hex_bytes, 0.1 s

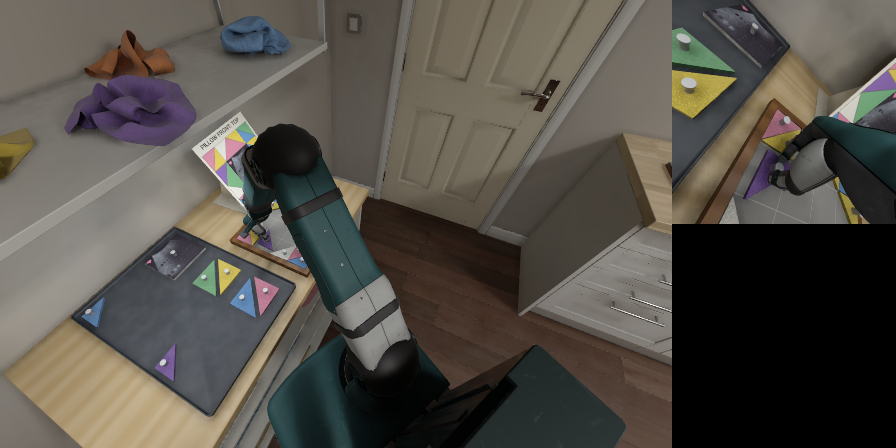R -249 728 562, 26 96 -6, -74 24 62, 3, tips 15 34 125, 16 60 126, 7 44 71. Base. Camera 769, 0 76 65, 100 0 0

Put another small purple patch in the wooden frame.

83080A7F77FD7FE7F2FFF800800800800800800800800800800800800
